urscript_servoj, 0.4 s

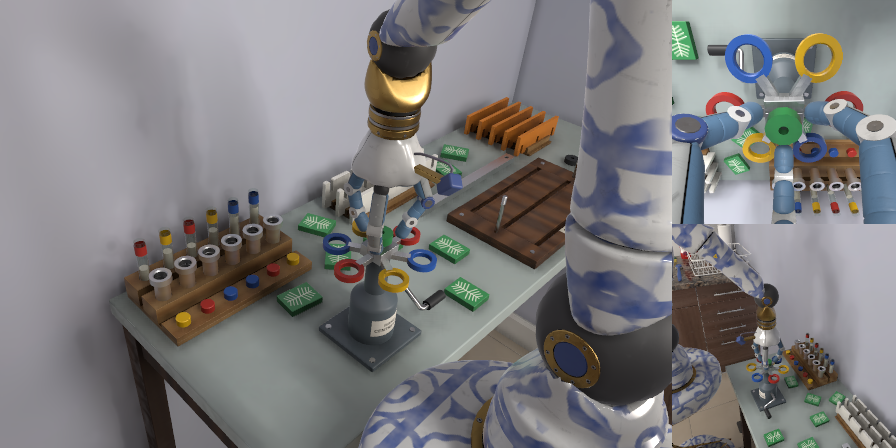R joints 8 7 -10 128 2 45 -79, 376 -102 188, 0 0 -100, 51 86 0, 41, tips 0 -28 146, 25 14 146, -25 14 147. Torso joints 534. Base. Camera -12 408 653, 55 -60 -58, -71 -70 5
servoj([0.1468, 0.1268, -0.1738, 2.2366, 0.0281, 0.7801, -1.3753])
rq_move(182)
set_thumb([0.000, -0.028, 0.146])
set_index([0.025, 0.014, 0.146])
set_middle([-0.025, 0.014, 0.147])
set_torso([0.534])
set_base([0.000, 0.000, 0.0000])

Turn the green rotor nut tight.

servoj([0.2352, 0.1250, -0.0804, 2.2393, 0.0130, 0.7753, -2.3127])
rq_move(181)
set_index([0.024, 0.014, 0.146])
set_middle([-0.025, 0.014, 0.146])
set_base([0.000, 0.000, 0.0002])
